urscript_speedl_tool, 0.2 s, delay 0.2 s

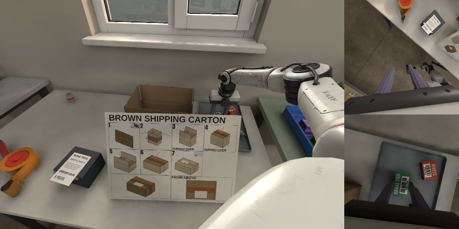R 244 557 646, 1 98 18, 100 0 -6, 52. L -416 242 -4, 0 100 0, 78 0 63, 49. Base. Head -38 40. Camera 578, 0 65 76, 100 0 0

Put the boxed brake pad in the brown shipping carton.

speedl(in_tool([0.005, -0.019, -0.084, 0.00, 0.00, 0.02]), a=5) # right
rq_move(177) # right
speedl(in_tool([0.000, 0.000, 0.000, 0.00, 0.00, 0.00]), a=5) # left
rq_move(158) # left
set_base([0.000, 0.000, 0.00])
set_head([0.00, 0.00])
